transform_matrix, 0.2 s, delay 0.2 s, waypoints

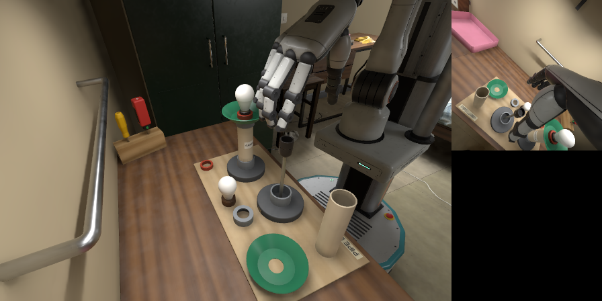R 532 94 338, 0 0 -100, 100 0 0, 136, tips 21 -16 175, 30 148 177, 6 149 178, -18 150 173, -40 147 146. Base. Camera 897 362 555, -42 -69 -59, -83 56 -6
matrix: 0.000 1.000 -0.003 0.532 1.000 0.000 -0.005 0.094 -0.005 -0.003 -1.000 0.338; gripper: 0.136; thumb: 0.021 -0.016 0.175; index: 0.030 0.148 0.177; middle: 0.006 0.149 0.178; ring: -0.018 0.150 0.173; little: -0.040 0.147 0.146
base: 0.000 0.000 0.000

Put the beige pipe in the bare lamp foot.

matrix: 0.000 1.000 -0.001 0.530 1.000 0.000 0.000 0.091 0.000 -0.001 -1.000 0.338; thumb: 0.021 -0.015 0.175
base: 0.007 0.017 -0.002
